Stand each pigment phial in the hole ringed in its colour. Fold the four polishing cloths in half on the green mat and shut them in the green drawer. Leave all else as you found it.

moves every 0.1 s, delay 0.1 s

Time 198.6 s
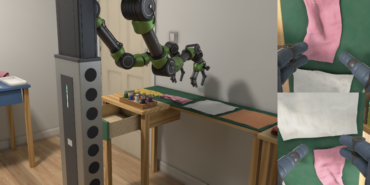C515 R596609721500600500421500438050t500466645i512533646m488533646e532568641 L567609757500600500575500566050t500534645i512467647m488467646e477569706

B500438501
B500444501
B500451500
B500461500
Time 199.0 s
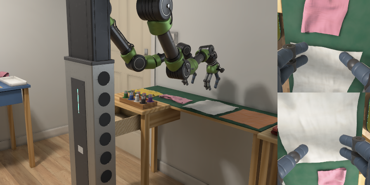C515 R612609701500600500422500438050t500466645i512533646m488533646e548568622 L583609737500600500575500566050t500534645i512467647m488467646e493569686

L498499501500500500500 B500473500
B500486500
hold
hold
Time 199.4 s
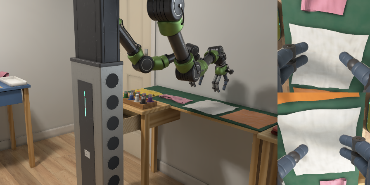C515 R621610691500600500422500438050t500466645i512533646m488533646e556568612 L591609727500600500575500566050t500534645i512467647m488467646e501569676

hold
hold
hold
L500499498
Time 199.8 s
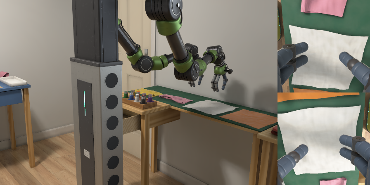C515 R620609693500600500422500438050t500466645i512533646m488533646e556568612 L590609728500600500575500566050t500534645i512467647m488467646e501569676

hold
hold
hold
hold
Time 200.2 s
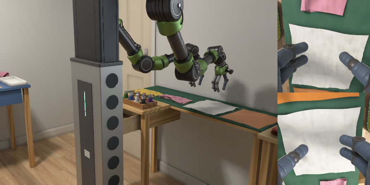C515 R620609692500600500422500438050t500466645i512533646m488533646e556568612 L591609727500600500575500566050t500534645i512467647m488467646e502569676

hold
hold
R500501499t500499500i500501500m500501500 L500501499t500501500i500499500m500499500
R500504499 L500504499
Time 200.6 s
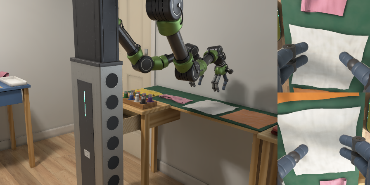C515 R620609692500600500422500438050t500466645i512533646m488533646e556568612 L591609727500600500575500566050t500534645i512467647m488467646e502569676

R501510499 L501510499
R502516499 L502516499
R503521498 L503521499
R504524498 L504523499
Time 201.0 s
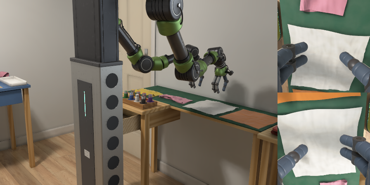C515 R621612692500600500422500438051t500465645i512534646m488534646e556568612 L591612727500600500575500566051t500535645i512466647m488466646e502569676

R504525498 L505524498
R504525498 L505525498
R504525498500501500500 L505526498500501500500
R505525498 L504526499
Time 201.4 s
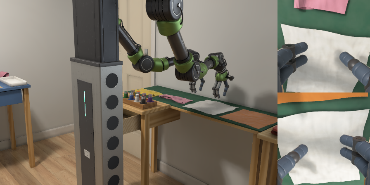C515 R622620692500600500422500438052t500465645i512534646m488534646e556568611 L593620727500600500575500566052t500535645i512466647m488466646e502568676

R505526498 L504526499
R505526498 L504526499
R504526498 L504526498500500500500
R504525498500500500500 L504525498
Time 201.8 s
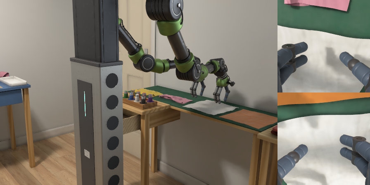C515 R624628691500600500421500439052t500465645i512534646m488534646e557568612 L594628727500600500576500565052t500535645i512466647m488466646e504567676

R503524498 L504523498
R503522499 L504521498
R502517499 L503517498
R502512499 L502512499
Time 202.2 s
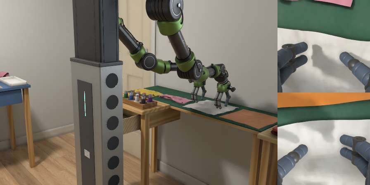C515 R625637691499600499421499439052t500465645i512534646m488534646e559566613 L596636727499600500575501566052t500535645i512466647m488466646e506565677

hold
L499503499
R499500499
hold
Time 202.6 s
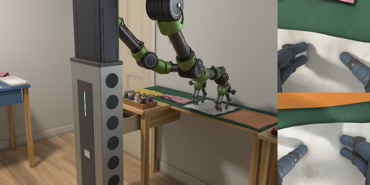C515 R626640691500600500421499439052t500465645i512534646m488534646e560565614 L597640727499600500576501566052t500535645i512466647m488466646e508564678

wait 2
R499500499
R499501499 L499501499
R499502499 L499502499
R499503499 L499503500
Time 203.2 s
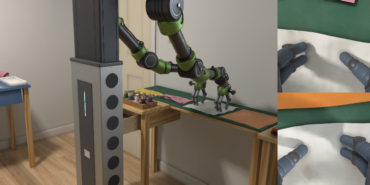C515 R626640691500600500421499439052t500465645i512534646m488534646e560565614 L597640726500600500576500566052t500535645i512466647m488466646e508564678

R499503500 L499503500
R499503500 L499503500
R499504499 L499504499
Ri500500501 L499503499
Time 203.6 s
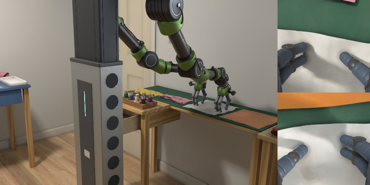C515 R626641691500600500421500439052t500465645i512534646m488534646e560565614 L597641727500600500576500566052t500535645i512466647m488466646e508563678

hold
R499503499t500499501
Rm500499501
Lt500501500
hold
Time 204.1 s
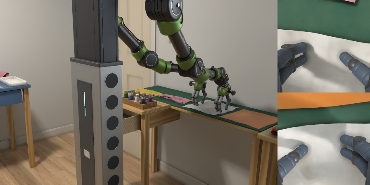C515 R626641691500600500421500439052t500466646i512534647m488535647e560564614 L597641726499600500576500566052t500535645i512466646m488466646e509562678

Lm500500501
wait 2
Rt500505500i500495500m500494500 Lt500495500i500505500m500505500
R499503499
L499502500500500500500
Rt500506500i500495500 L499502500t500495500i500505500m500505500
R499503499i500494500m500494500 Lt500495500
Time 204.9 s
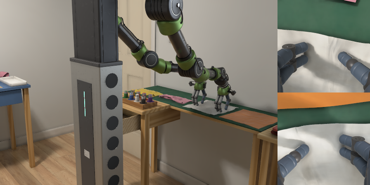C515 R626641691500600500421500439048t500468646i512533647m488533647e560564614 L597641726499600500576501565048t500532645i512467646m488467647e509562678

Rt500506500 Li500505500m500501500
Rt500501500m500494500 Lt500495500i500505500
Ri500499499m500494499 Lt500495500i500505500
Rm500494499 Lt500495500
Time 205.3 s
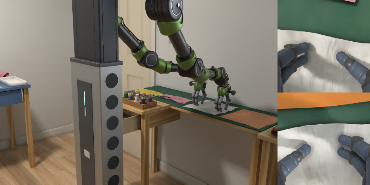C515 R626641691500600500421500439043t500470646i512531647m488529647e560565614 L597641726499600499576501565043t500528646i512469647m488467647e509562678

R499502499m500494499 Lt500495500
Rm500495500 Lt500495500i500501500
R499503499t500499500m500495500 Lt500494500
Rm500495500 Lt500494500
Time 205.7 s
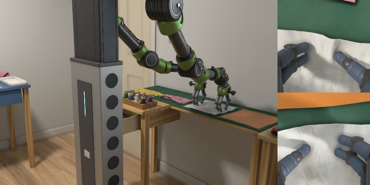C515 R626641691500600500421500439040t500470646i512531646m488524646e560565614 L597641727499600500576501566040t500525646i512468647m488468647e509562678

Rm500495500 L498503499t500494500i500501500
Lt500493500
Rt500501500m500499500 Lt500493499
R499503499t500508498i500495499m500494498 Lt500494498i500504499m500503499
Rt500514496i500490498m500489496 Lt500488495i500510498m500509498
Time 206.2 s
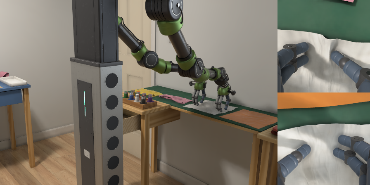C515 R626641691500600500421500439039t500470646i512531646m488522647e560564614 L597641727500600500576500566035t500520646i512468647m488468647e509563678

Rt500518494i500487497m500485495 Lt500484493i500515497m500514497
Rt500515496i500488498m500485496 Lt500485493i500515497m500513497
Rt500510497i500489498m500490497 Lt500490496i500515497m500510498
Rt500507499i500492499m500493499 Lt500494498i500513498m500507499
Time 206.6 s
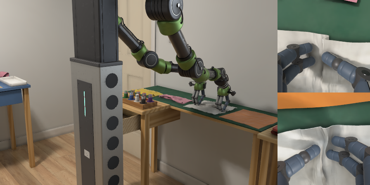C515 R626641691500600500421499439009t500487640i512519644m488509643e560564614 L597641726499600499575501566008t500504639i512476645m488481644e509563678

R499501499t500505499i500494499m500493499 L499501500t500496499i500510498
Rt500504500i500495500 Lt500496500i500509499m500504500
Rt500505499i500495499m500494499 Lt500496500i500507499m500504500
Rm500494499 Li500506499
